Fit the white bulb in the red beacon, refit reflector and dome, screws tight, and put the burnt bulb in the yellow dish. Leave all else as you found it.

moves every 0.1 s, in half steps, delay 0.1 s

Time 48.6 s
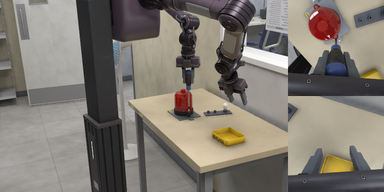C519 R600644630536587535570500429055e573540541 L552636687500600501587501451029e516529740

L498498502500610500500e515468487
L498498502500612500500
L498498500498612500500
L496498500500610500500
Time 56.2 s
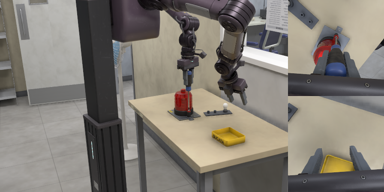C519 R600644630536587535570500429055e573540541 L552637687500600501443500418029e515532740

L498504500500386498500
L498504502498386498500
L498504502498386498500
L498504502500386498500e488526503
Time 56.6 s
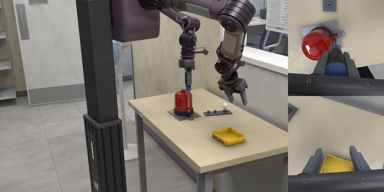C519 R600644629536587535570500429055e573540541 L552637687499600501515501401029e513538741

L498504502500386498500
L498504502500386498500e494510502
L498504502500386498500e498506500
L498504502500386498500e500500500
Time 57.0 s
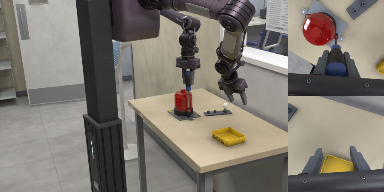C519 R600644629536587535570500429055e573540541 L551637687499600500590501456029e510542742

L498504502500386498500e498504500
L498504502500386498500e500500500
L498504502500384498500e500502500
L498504502500384498500e500502500
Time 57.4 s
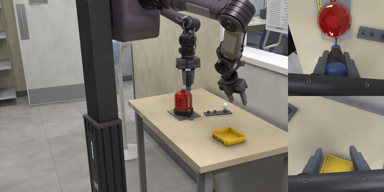C519 R600644629536587535570500429055e573540541 L552637687500600500592500539029e510542742

L498504504500386498500e498504500
L498504504500394498500e498504500
L498496502500434500500e504490500
L496488502500484500500
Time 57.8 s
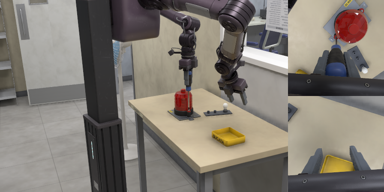C519 R600644629536587535570500429055e573540541 L552637687500600500548500588029e510542742

L496488502500542500500e510476499
L496494502500588500500e512472497
L498496502500608498500
L498498500500610498500
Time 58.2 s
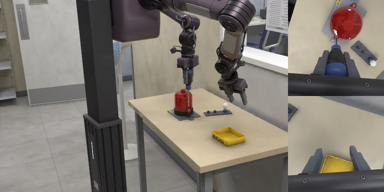C519 R600644629536587535570500429055e573540541 L552636688500600500585500552029e512536742

L498500500502610500500
L498498500500612500500
L498498502500612500500
L496498502500612500500
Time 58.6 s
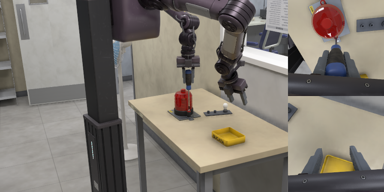C519 R600644629536587535570500429055e573540541 L552636688500600500595500470029e515530741

L496498500500612500500
L498498500500612500500e517466485
L498498500500612500500
L498498502500610500500
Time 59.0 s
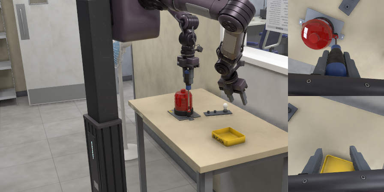C519 R600644629536587535570500429055e573540541 L552636687500600500540500408029e518524738

L496498502500610500500
L496498500500612500500e507484492
L498498500500612500500e502500498
L498500502500610500500e502496498
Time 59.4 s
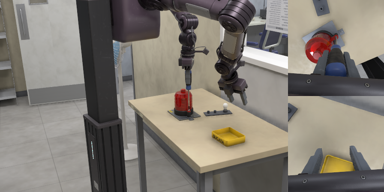C519 R600644629536587535570500429055e573540541 L552636687500600500457500410029e520520736

L498500502500610500500e502498498
L496498500500612500500e500502500
L498498500500612500500e500502500
L496498500500612500500e504498494
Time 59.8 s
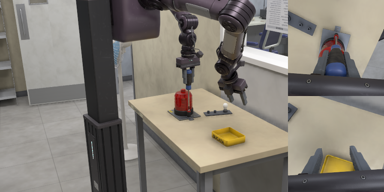C519 R600644629536587535570500429055e573540540 L552636687500600500404500473029e520520736

L498496500500612500500e500504500
L498500500500604500500
L496508502500564500500
L498512502500522500500
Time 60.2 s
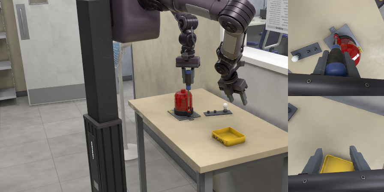C519 R600644630536587535570500429055e572540540 L552636687500600500409500542029e520519735

L496512502
hold
hold
hold
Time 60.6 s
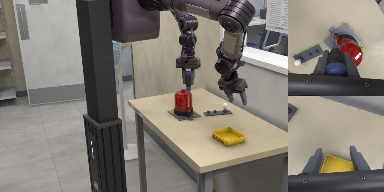C519 R600644629536587535570500429055e573540540 L552637687500600501410500543029e521519735

L496504500500452500500
L496504500500404500500
L496504502498388498500
L496504502498386498500
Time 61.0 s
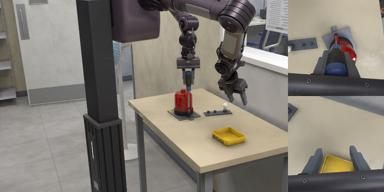C519 R600644629536587535570500429055e573540540 L552637687500600501400500499029e520523736

L498504502498386498500
L498504500498386500500
L498504500498386500500
L498504500500386498500
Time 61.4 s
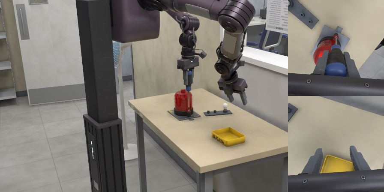C519 R600644630536587535570500429055e573540540 L552637687499600501435500424029e516530740

L498504502500386498500
L498504502498384498500
L498504502498386498500e484530505
L498504502500386498500
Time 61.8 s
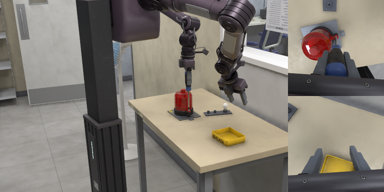C519 R600644629536587535570500429055e572540540 L552637687499600500515501401029e513538742

L498504502500386498500
L498504502500386498500e494512502
L498504502500386498500e500502500
L498504502500386498500e504494498
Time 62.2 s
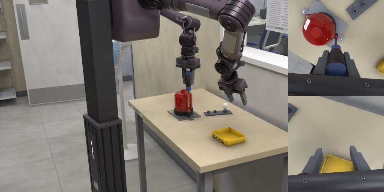C519 R600644629536587535570500429055e573540541 L552637687500600500590500456029e510542742

L498504502500386498500
L498504502500386498500e498508498
L498504502500386498500e500504498
L498504502500386500500e502500498
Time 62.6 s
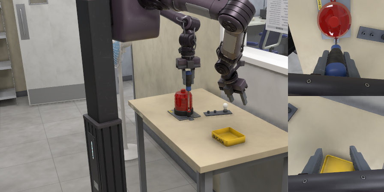C519 R600644629536587535570500429055e573540541 L552637687500600500596500529029e510542742

L496504502500386500500e502500498
L496504502500394498500e500500500
L496504504500432500500
hold
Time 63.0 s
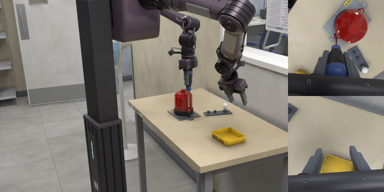C519 R600644629536587535570500429055e573540541 L552637687500600500545500589029e510542742

hold
hold
L496494502e506488498
L498480502502500500500e510474501
L506460504500514500500e514458499
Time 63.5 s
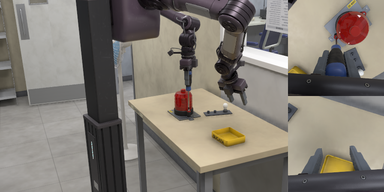C519 R600644630536587535570500429055e573540541 L552636687500600500544500590029e511539742

L516446507500534500500e514452499
L527432512500562500500e518430495
L533424519500586500500e518410495
L530426524500596500500
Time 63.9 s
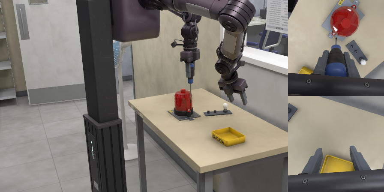C519 R600644629536587535570500429055e573540541 L555626689500600500566500575029e513529742

L522434528500600500500
L512446533500602500500
L503456534500604500500e488450503
L497466534500604500500e483456507
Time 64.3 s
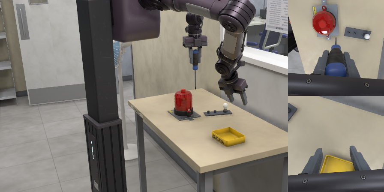C519 R600644629536587535570500429055e573540541 L561611695500600500600500508029e512514743

L491472535500604500500e479462508
L485484535500602500500e477468510
L479492535500602500500e475480514
L473500534500604500500
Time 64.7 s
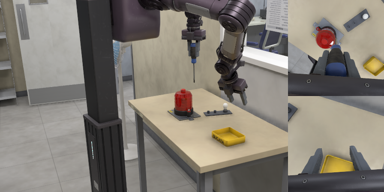C519 R600644629536587535570500429055e573540541 L560605704500600500569500428029e506504746

L469506534500604500500
L466514532500604500500
L460522529500604500500
L456528529498604500500
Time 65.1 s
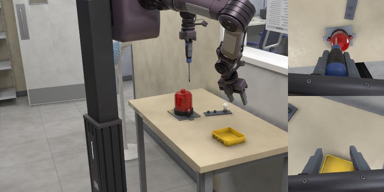C519 R600644630536587535570500429055e573540541 L553608711500600501497501400029e500502749

L452536526498604500500e470512520
L446544524500602500500e464544531
L440552522500600500500e457568535
L440556520500592500500e454568531
